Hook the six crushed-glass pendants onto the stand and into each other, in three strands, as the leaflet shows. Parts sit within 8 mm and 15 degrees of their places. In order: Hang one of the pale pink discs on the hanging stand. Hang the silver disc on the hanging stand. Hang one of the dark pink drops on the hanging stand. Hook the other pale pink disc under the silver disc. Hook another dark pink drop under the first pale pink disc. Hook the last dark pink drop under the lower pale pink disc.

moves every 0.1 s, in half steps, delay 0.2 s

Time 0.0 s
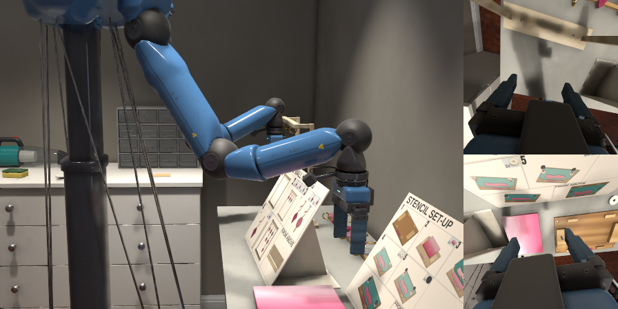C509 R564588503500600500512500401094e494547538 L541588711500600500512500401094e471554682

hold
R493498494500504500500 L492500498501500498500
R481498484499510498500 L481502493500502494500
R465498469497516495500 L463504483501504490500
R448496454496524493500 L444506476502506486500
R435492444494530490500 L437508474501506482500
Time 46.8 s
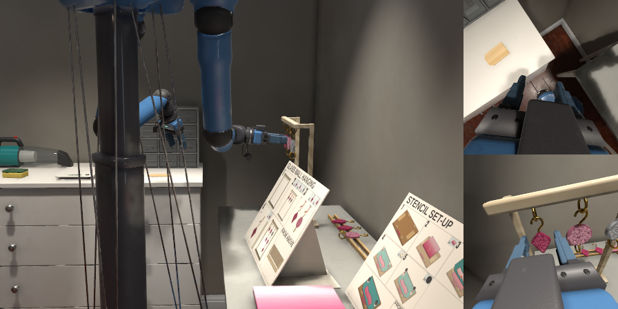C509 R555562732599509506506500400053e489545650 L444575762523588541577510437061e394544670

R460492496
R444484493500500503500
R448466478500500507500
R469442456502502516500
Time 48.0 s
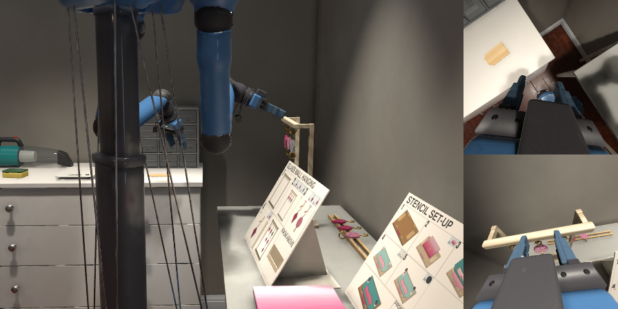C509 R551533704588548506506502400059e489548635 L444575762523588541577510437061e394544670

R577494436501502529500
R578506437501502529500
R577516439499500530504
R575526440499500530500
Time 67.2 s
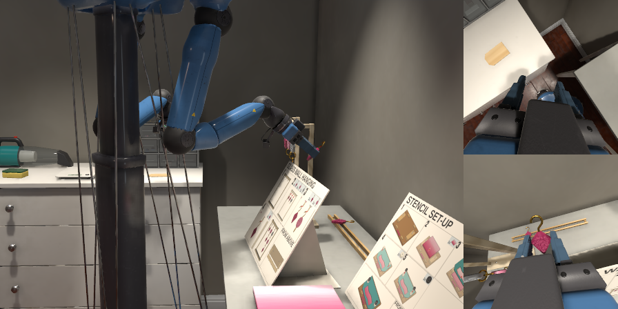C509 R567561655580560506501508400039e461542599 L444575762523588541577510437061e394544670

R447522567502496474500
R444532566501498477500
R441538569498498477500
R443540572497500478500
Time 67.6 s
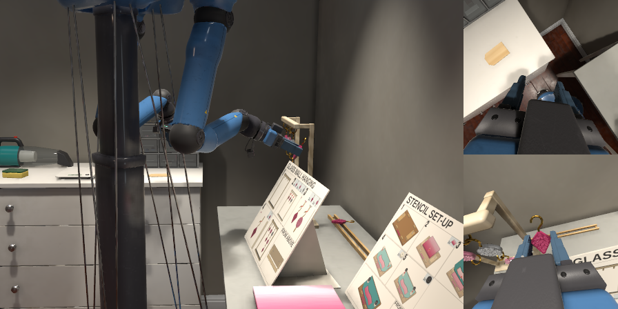C509 R555564669591541509506509401039e476542589 L444574762523588541577510437061e394544670

R450542579497500478500
R464544584498500480500
R481544587496502481500
R498544587495502479500
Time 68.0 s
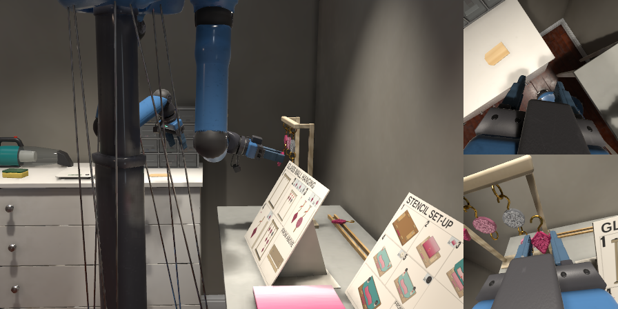C509 R543573686597523509508506400039e487547604 L444575762522588541577510437061e394544670

R514544583495502479500
R527540569496502481500
R529532548497502485500
R524522530497500492500
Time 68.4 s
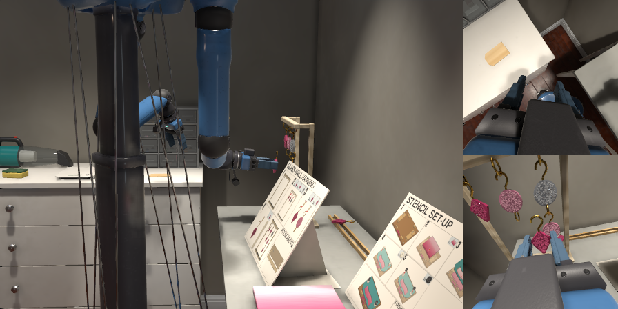C509 R544583704600506506506502400039e487549629 L444575762522588541577510437061e394544670

R516512516498500497500
R509506506
hold
hold
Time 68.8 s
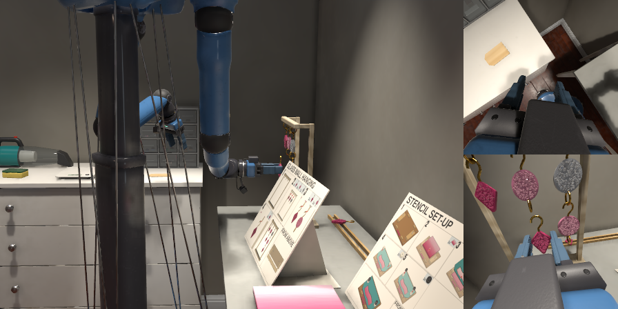C509 R548587711600500506506500400039e487548638 L444575762522588541577510437061e394544670

hold
R503496500507500500500
R507494500514500500500
R512492499520500501500
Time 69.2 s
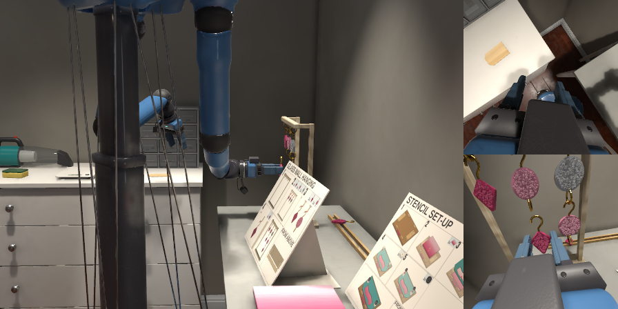C509 R549587711600500506506502400039e487548637 L444575762523588541577510437061e394544670

R514488500526500502500
R517486500527500500500
R517488500527500500500
R516488501527498500500
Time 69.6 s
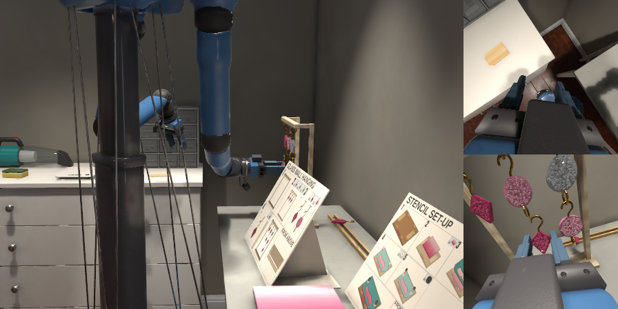C509 R552585711600500506505520402039e488548636 L444575762523588541577510437061e394544670

R515490504524500500500
R513492515517500500500
R511496526
R507500520496500501500
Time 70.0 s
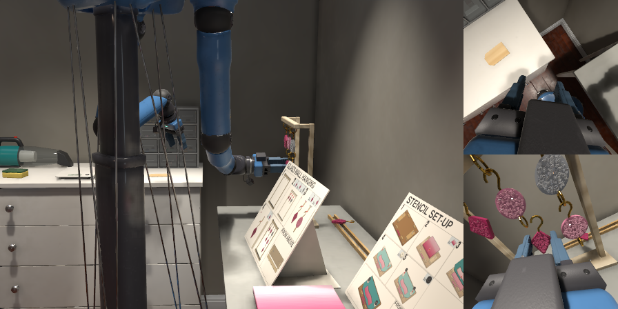C509 R555583712600500506506537407039e488548637 L444575762523588541577510437061e394544670

R501504509488500501500
R500504503486500500500
R500504500484500499500
R500504497484500499500
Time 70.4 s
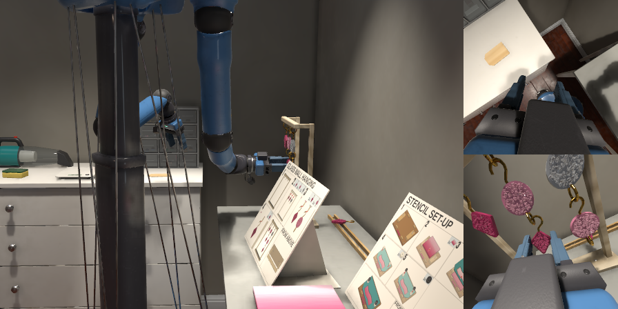C509 R556583715600500506506531405039e489547641 L444575762523588541577510437061e394544670

R500504497486500500500
R500504497486500500500
R499504496484500499500
R499504496484500499500
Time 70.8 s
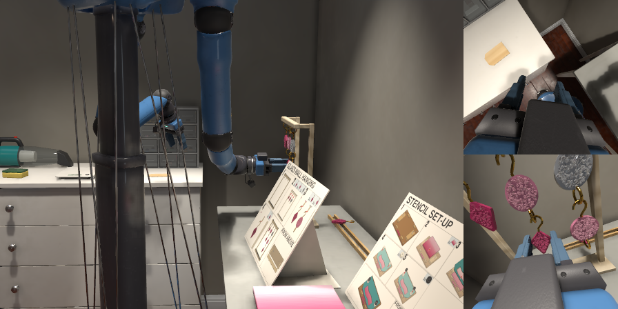C509 R556584715600500506506520402039e489547641 L444575762523588541577510437061e394544670

R499504496484500499500
R501502494486500500500
R501500494487500499500
R499500496490500500500
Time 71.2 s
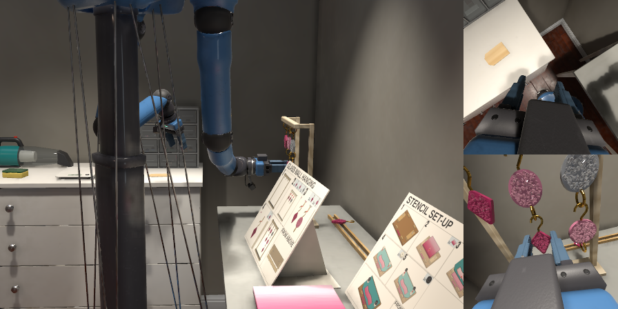C509 R556585714600500506506508401039e489548640 L444575762523588541577510437061e394544670

R499500498492500499500
R500500500
hold
hold
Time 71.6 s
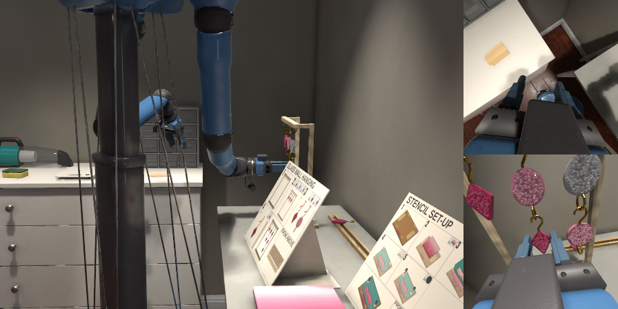C509 R556585713600500506506502400039e489548640 L444575762523588541577510437061e394544670

R500498500500500500514
hold
hold
hold
hold
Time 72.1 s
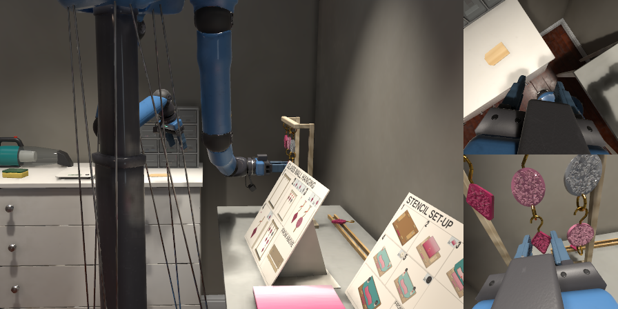C509 R556585713600500506506502400053e489548640 L444575762523588541577510437061e394544670

hold
R497500500
R484500499
R469496497
R452488497501500502500
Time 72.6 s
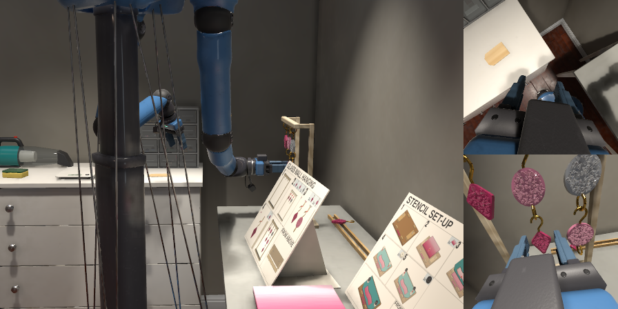C509 R555585713600500506506502400053e488548639 L444575762523588541577510437061e394544670

R443476496502500506500
R458452496509500516500
R478430493513500525500
R489414491516500533503
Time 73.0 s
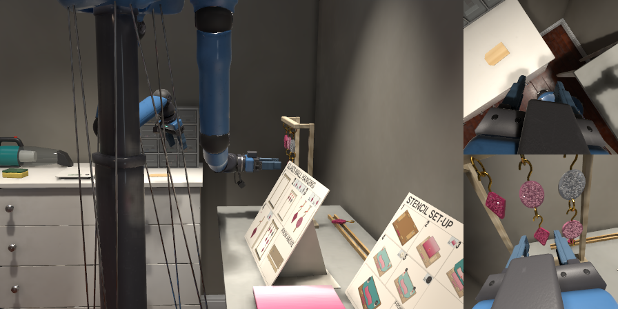C509 R544579712600506507506505400053e487549633 L444575762523588541577510437061e394544670

R494404492519500538500
R497398492520500539504
R498394490522498538500
R503392490523498540500
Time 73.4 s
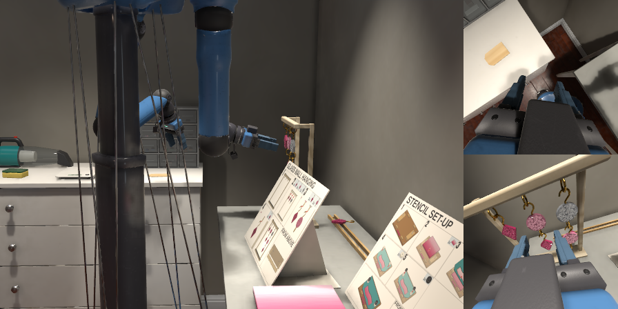C509 R543559710594533509503520402055e487549626 L444575762523588541577510437061e394544670

R512396489522498541500
R525404490520496539500
R543416492521496537500
R550434494519496531500
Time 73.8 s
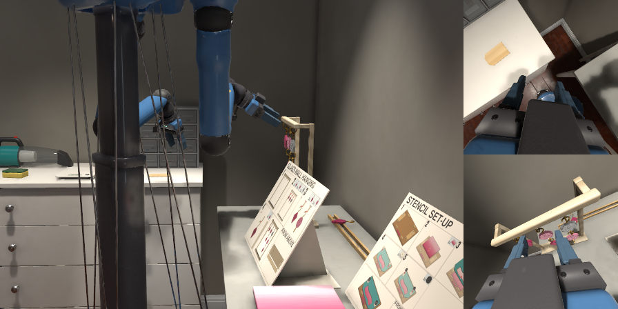C509 R545536708579559520497536407057e488549633 L444575762523588541577510437061e394544670

R542458497513498522500
R530476498508500514500
R519486499503500508500
R507492500502500503500
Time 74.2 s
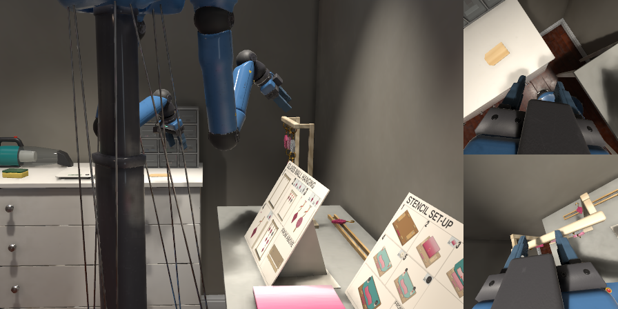C509 R554526707566570528491544411057e496546644 L444575762522588541577510437061e394544670

R503496500
hold
hold
R500500500
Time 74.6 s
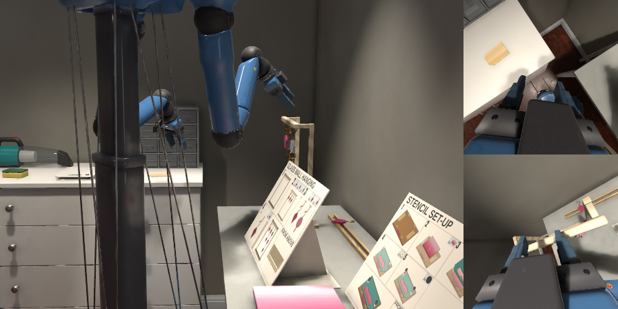C509 R556525707565570529491545411057e497546645 L444575762523588541577510437061e394544670

B500497503
B500487512
B499475524
B499465533
B499459537
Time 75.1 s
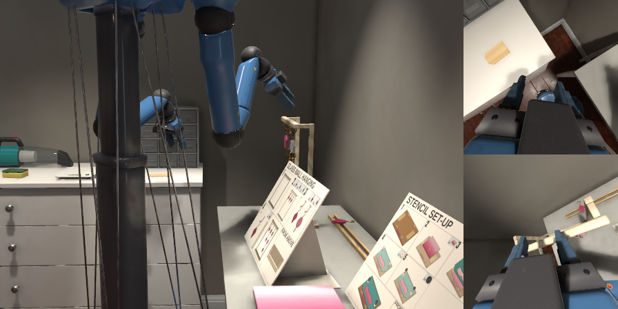C509 R556524709564570530493545411057e501546644 L443575761522589541579509439061e397544665

B499458538
B499463535
B499472527
B500485515
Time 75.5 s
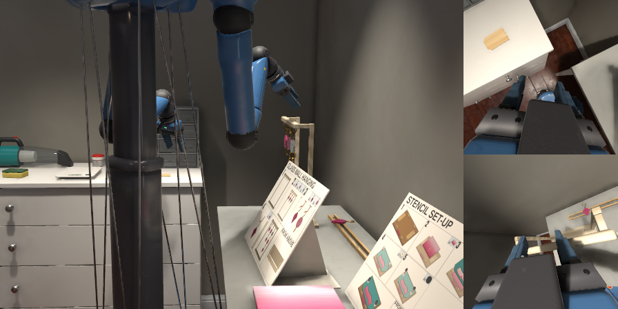C509 R562525708560570538503545411057e513546639 L444574747516588544585510448061e408544648

hold
hold
hold
hold
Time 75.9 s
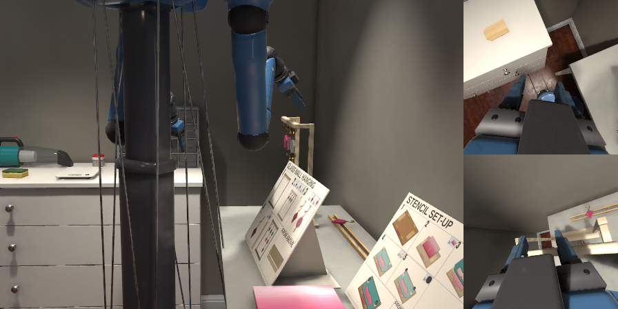C509 R564525710559571540506545411057e516546639 L444574744515588544587510452061e410544645

hold
hold
hold
hold
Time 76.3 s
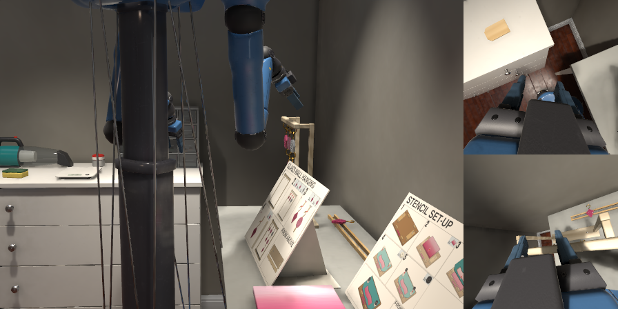C509 R563525710559570540506545411057e516546639 L444574744515588544587510451061e410544645

hold
hold
R514510498499500507500
R534522497500500513500
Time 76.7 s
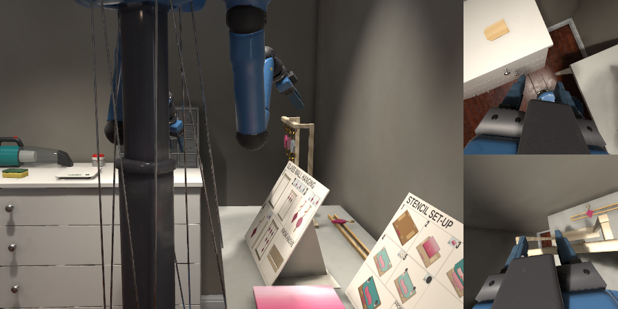C509 R563525710559570540506545411057e516546639 L444575744515588544587510451061e410544645

R554538497499498521500
R567552497496498529500
R573558495496498533500
R573562490496498535500
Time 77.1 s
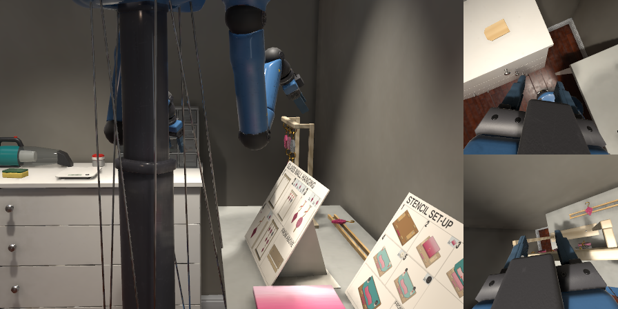C509 R572531710549578539502544410057e522545639 L444574744515588544587510451061e410544645

R567568487496498535500
R560572483496498535500
R549578477498500534500
R538586473497500532500
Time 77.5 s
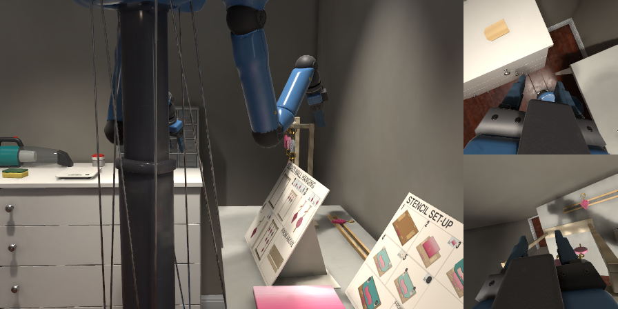C509 R587546708526589536492540409057e532543639 L444575744515588544587510451061e410544645

R529592471496500530500
R520596471497500528500
R511598473497498521500
R504598471492496517500
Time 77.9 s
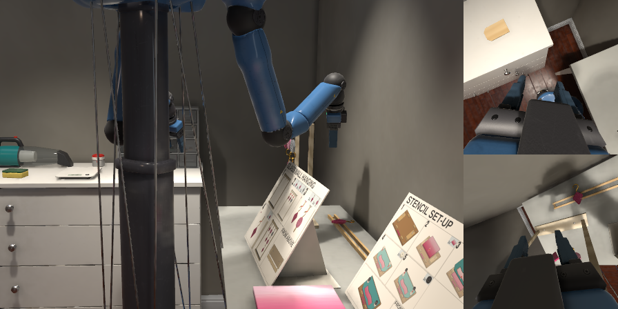C509 R596566702503594534482534408057e537543636 L444575744515588544587510451061e410544645

R502598471488494512500
R502600471485490507500
R504600470481486502500
R504598467479484499500
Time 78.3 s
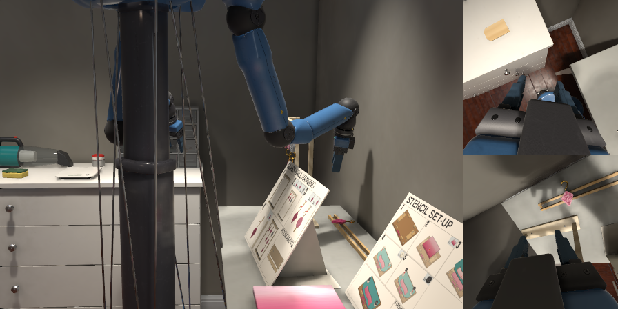C509 R597589696490596527482525405057e538543635 L444575744515588544587510451061e410544645

R507594464479482497500
R512586464478480495500
R510568469480482496500
R507548477487486495500
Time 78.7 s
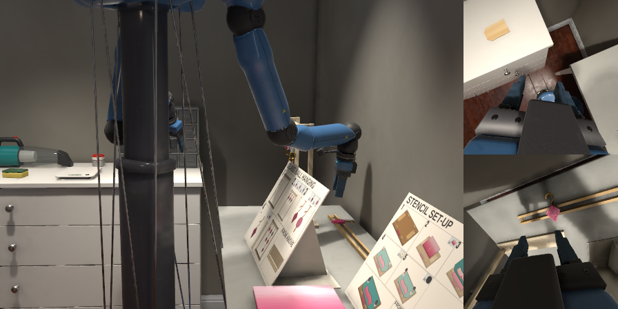C509 R598611688488599510496510401057e542541637 L444575744515588544587510451061e410544645

R504528485492492497500
R503514492495496498500
R502504495
hold
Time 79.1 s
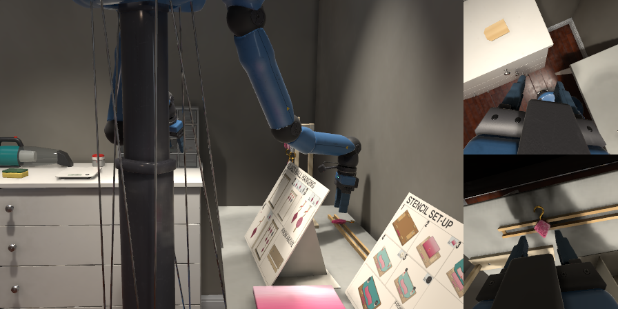C509 R600620684489599500505500400057e544539639 L444575744515588544587510451061e410544645

R500500500
hold
hold
hold
R499512498
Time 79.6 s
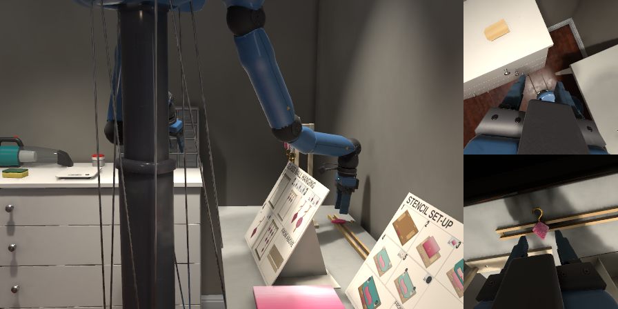C509 R600621684490599499505500400057e544539639 L444575744515588544587510451061e410544645

R499526498
R502530499501498502500
R502528499
R502524499
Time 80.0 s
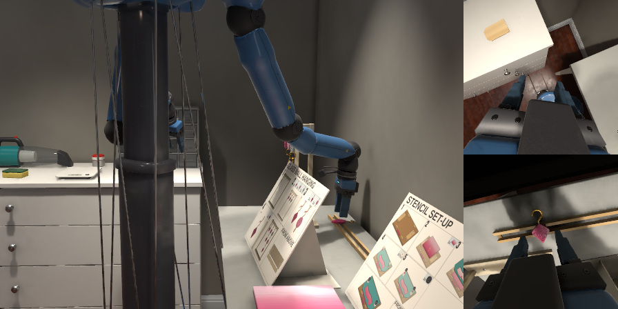C509 R600625683489599499506500400057e546538641 L444575744515588544587510451061e410544645

R500520500
R500514500
R500510500
hold
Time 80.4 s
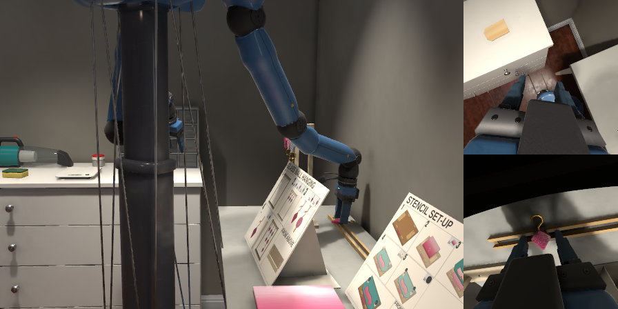C509 R600630683489599499506500400057e548536642 L444575744515588544587510451061e410544645

hold
R500500500500500500478
hold
hold
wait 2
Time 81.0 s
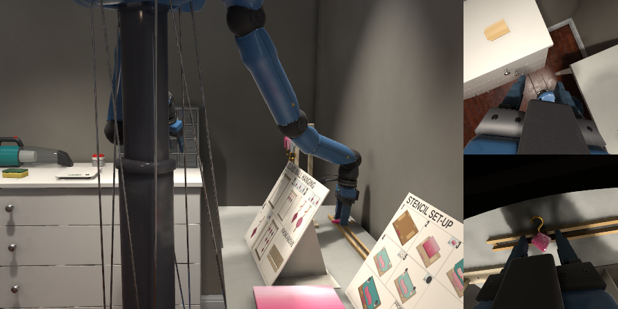C509 R600631683489599499506500400057e549536642 L444575744515588544587510451061e410544645

hold
R499500498500500500493
hold
hold
hold
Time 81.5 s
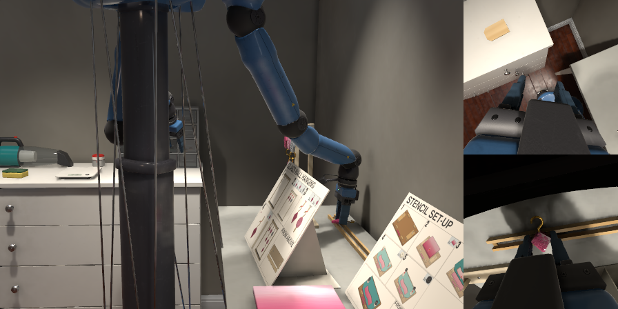C509 R600631683489599499506500400039e549536642 L444575744515588544587510451061e410544645

R498480501
R499458503
R500436509504502500500
R500416518511506499500
R497404528515508500500
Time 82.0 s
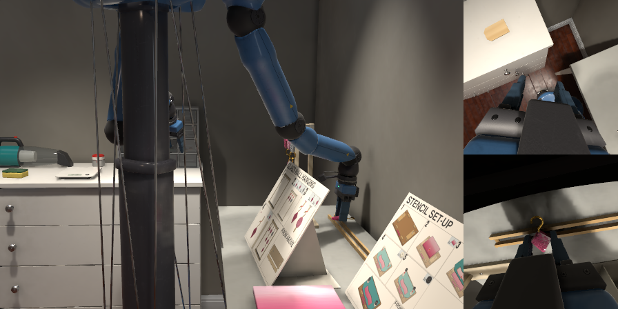C509 R600625684489599500506501400039e545539640 L444575744515588544587510451061e410544645

R496398535520510500500
R499398536522510499500
R501398535521510497500
R503398534520510495500
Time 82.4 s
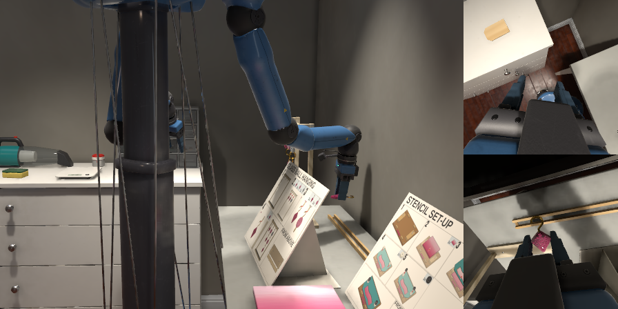C509 R600603690491599514500514401039e539542636 L444575744515588544587510451061e410544645

R503396534516508492500
R497396532515508489500
R491398533513508485500
R482402533511508482500
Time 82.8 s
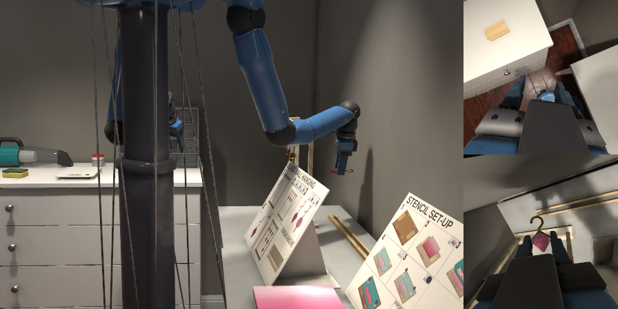C509 R600580697497596527494527404039e538542636 L444575744515588544587510452061e410544645

R472402531510506478500
R462406527509506476500
R458408524508506474500
R452410520507504472500
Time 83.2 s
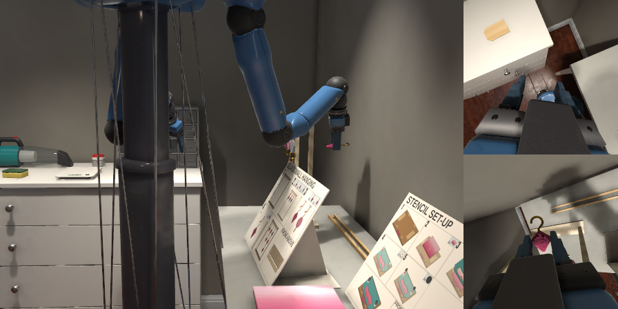C509 R595558704514593535494536407039e534543637 L444575744515588544587510452061e410544645

R447414518508504470500
R440418517507506468500
R432424516505506469500
R424436511504504470500
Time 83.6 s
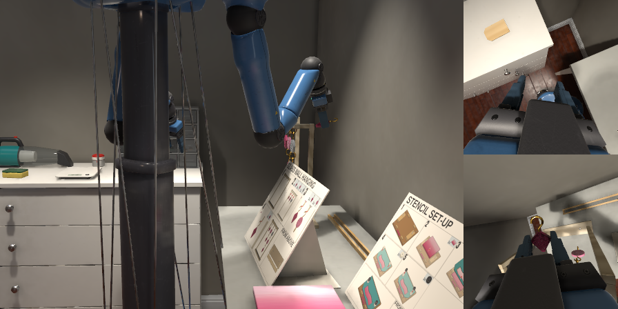C509 R584539708535585540499543410039e527544639 L444575744515588544587510452061e410544645

R415450507502504471500
R409468503499506470500
R406488497495506471500
R408514492493506475500
